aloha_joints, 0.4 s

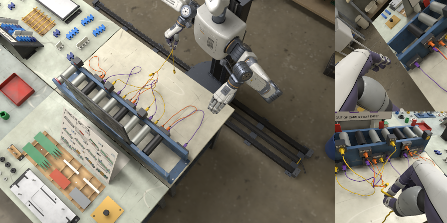R joints 139 30 -83 123 -81 96 -45, 382 -27 339, 24 38 -89, 85 -53 0, 0, tips 14 41 124, 17 50 125, 7 45 63, -10 43 56, -22 42 51. L joints 129 66 -72 91 91 -110 26, 451 399 417, 0 0 -100, -100 0 0, 96, tips 15 12 123, 21 -106 124, 4 -106 125, -13 -107 122, -28 -104 102. Torso joints 572. Base. Camera 1033 758 1880, -22 -31 -93, -76 65 -3
[2.247, 1.145, -1.250, 1.590, 1.591, -1.920, 0.452, 1.00, 0.015, 0.012, 0.123, 0.021, -0.106, 0.124, 0.004, -0.106, 0.125, -0.013, -0.107, 0.122, -0.028, -0.104, 0.102, 2.433, 0.518, -1.450, 2.154, -1.415, 1.681, -0.783, 0.00, 0.014, 0.041, 0.124, 0.017, 0.050, 0.125, 0.007, 0.045, 0.063, -0.010, 0.043, 0.056, -0.022, 0.042, 0.051, 0.572, 0.000, 0.000, 0.000]

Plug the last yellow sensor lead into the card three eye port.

[2.247, 1.145, -1.250, 1.590, 1.591, -1.920, 0.451, 1.00, 0.015, 0.012, 0.123, 0.021, -0.106, 0.124, 0.004, -0.106, 0.125, -0.013, -0.107, 0.122, -0.028, -0.104, 0.102, 2.443, 0.582, -1.401, 2.139, -1.402, 1.677, -0.861, 0.00, 0.016, 0.052, 0.120, 0.019, 0.039, 0.120, 0.007, 0.045, 0.062, -0.011, 0.042, 0.057, -0.021, 0.042, 0.051, 0.572, 0.000, 0.000, 0.000]
